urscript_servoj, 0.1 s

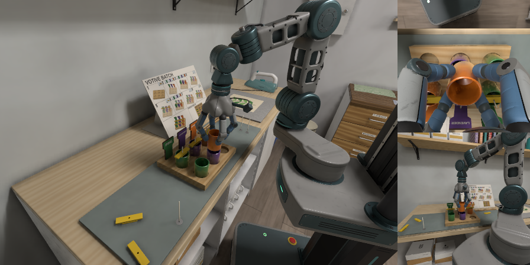R joints 59 -86 -1 120 -1 61 2, 414 -4 158, 0 1 -100, 90 43 0, 46, tips 0 -31 157, 32 0 157, 0 34 157, -33 0 157. Torso joints 572. Camera 357 580 520, 17 -84 -52, -97 -23 5
servoj([1.0263, -1.4958, -0.0124, 2.0890, -0.0114, 1.0609, 0.0329])
rq_move(182)
set_thumb([0.000, -0.031, 0.157])
set_index([0.032, 0.000, 0.157])
set_middle([0.000, 0.034, 0.157])
set_ring([-0.033, 0.000, 0.157])
set_torso([0.572])

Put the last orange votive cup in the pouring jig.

servoj([1.1305, -1.4596, -0.0745, 2.1648, -0.0041, 1.0544, -0.1124])
rq_move(205)
set_thumb([0.000, -0.022, 0.153])
set_index([0.018, 0.000, 0.152])
set_middle([0.000, 0.018, 0.152])
set_ring([-0.017, 0.000, 0.152])
